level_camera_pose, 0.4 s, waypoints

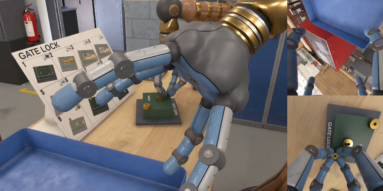R 78 358 806, 0 100 0, -80 0 60, 16, tips 0 -18 178, 18 0 177, 0 18 178, -18 0 177. L -18 184 261, -72 64 -25, 53 75 40, 195, tips 0 110 179, 110 0 179, 0 -110 179, -110 0 179. Base. Camera 1274, -1 42 91, 100 2 0
R519590452500600500420500560016t500500500i500500500m500500500r500500500 L495546315428564475553575540195t500500500i500500500m500500500r500500500 B500500500

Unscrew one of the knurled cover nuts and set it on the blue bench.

R520590452500600501401500488001t500509495i486498492m501486492r514501492
